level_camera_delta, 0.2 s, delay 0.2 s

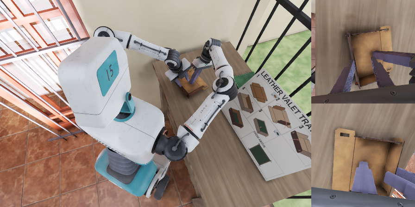R 160 881 637, -34 92 -20, -78 -39 -48, 0. L 102 832 605, 27 95 16, 81 -32 49, 44. Base. Camera 896, -6 87 49, 100 7 0

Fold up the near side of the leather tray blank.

R511474507504499492540 L501491501502500496459 B500500500
